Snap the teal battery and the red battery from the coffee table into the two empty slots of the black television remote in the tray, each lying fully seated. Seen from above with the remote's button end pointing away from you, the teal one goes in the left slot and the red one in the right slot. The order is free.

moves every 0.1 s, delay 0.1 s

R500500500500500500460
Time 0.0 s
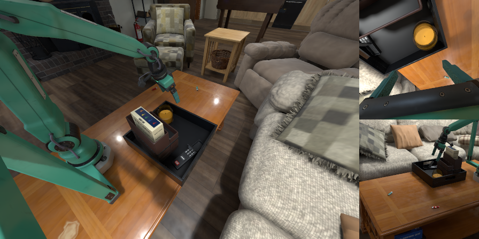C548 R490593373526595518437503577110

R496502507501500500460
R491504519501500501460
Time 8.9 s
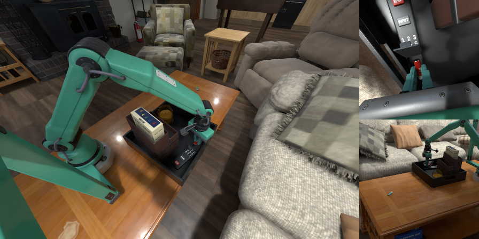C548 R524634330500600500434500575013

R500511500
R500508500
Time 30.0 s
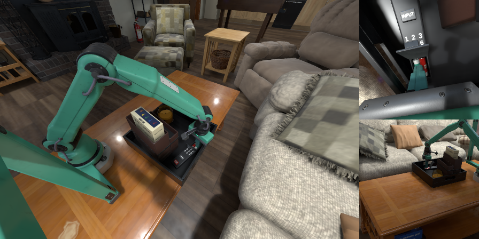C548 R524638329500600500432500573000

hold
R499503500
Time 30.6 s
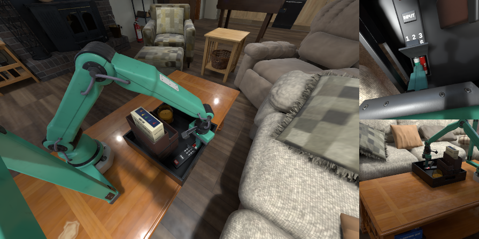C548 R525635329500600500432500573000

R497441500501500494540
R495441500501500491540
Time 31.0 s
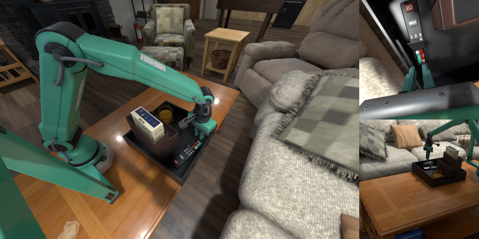C548 R524615329507600501432504573028

R496465499501500494522
R498479500
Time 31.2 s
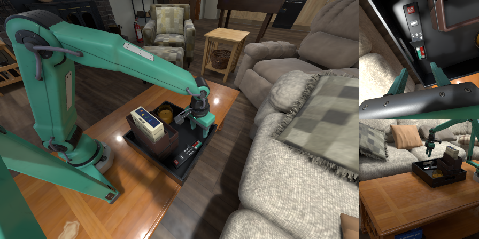C548 R523608329513599502432507573061

R499490500500500499500
hold
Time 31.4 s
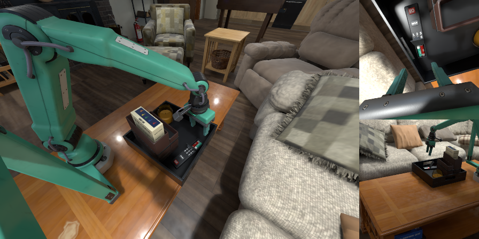C548 R523604329514599502432508573060

hold
hold
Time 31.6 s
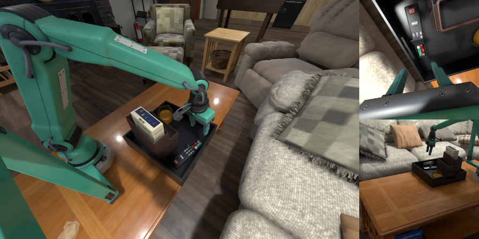C548 R523604329514599502432508573060

hold
hold
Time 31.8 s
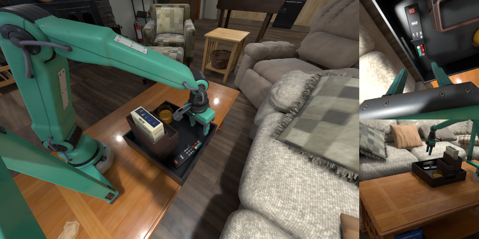C548 R523604329514599502432508573060

hold
hold
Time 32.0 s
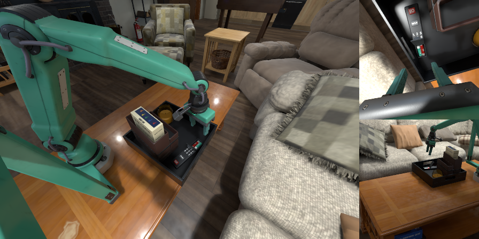C548 R523604329514599502432508573060

hold
hold
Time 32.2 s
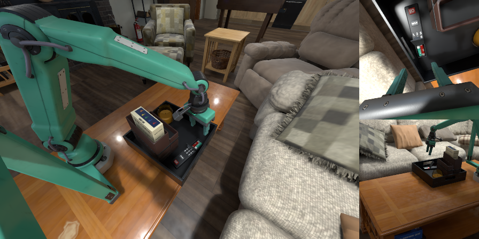C548 R523604329514599502432508573060

done
